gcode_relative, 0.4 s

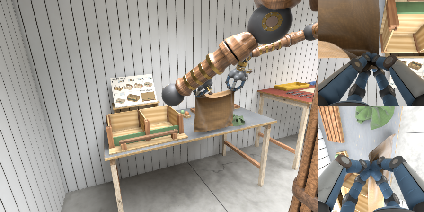R 732 -169 358, 42 -1 -91, -63 72 -30, 1, tips 0 -12 173, 11 0 172, 1 9 172, -9 -2 171. L 738 138 360, 65 -1 -76, -53 72 -45, 0, tips 0 10 181, 10 2 184, -1 -10 184, -12 -2 183. Base. Camera -408 789 683, 92 -27 -30, -31 -95 -7

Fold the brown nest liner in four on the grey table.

T1 G91 G1 X-0.2 Y1.1 Z1.1 A0.0 B0.0 C0.0 S0.0
T2 G91 G1 X-0.2 Y-0.4 Z-0.7
